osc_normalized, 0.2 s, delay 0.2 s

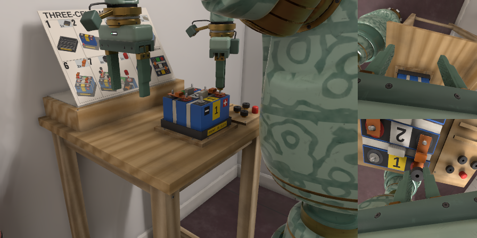R 331 -37 140, 0 0 -100, 47 -88 0, 21. L 355 255 184, -1 0 -100, 100 0 -1, 80. Base. Camera -107 615 336, 63 -69 -36, -74 -67 -2

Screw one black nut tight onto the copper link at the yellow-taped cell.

[0.002, -0.006, -0.017, 0.000, 0.000, 0.000, 0.99, 0.000, 0.000, 0.000, 0.000, 0.000, 0.000, -0.45, 0.000, 0.000, 0.000]
